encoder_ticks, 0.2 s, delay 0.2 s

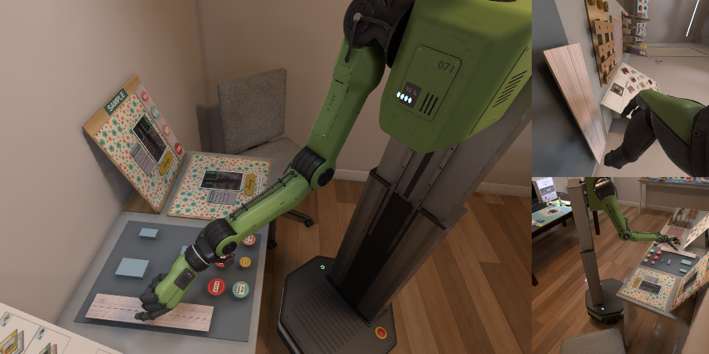R joints 15 -3 64 -13 -67, 653 -157 83, 65 -51 -56, 66 74 9, 48, tips 15 3 125, 15 90 126, 7 43 74, -10 40 66. Torso joints 855. Base. Camera 614 217 761, -43 -57 -69, -82 57 4
2224,2010,2781,1898,1285,48,15,3,125,15,90,126,7,43,74,-10,40,66,855,0,0,2048

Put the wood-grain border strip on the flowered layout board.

2301,2007,2571,1980,1254,48,16,3,125,15,89,126,7,44,74,-10,41,65,855,0,0,2048
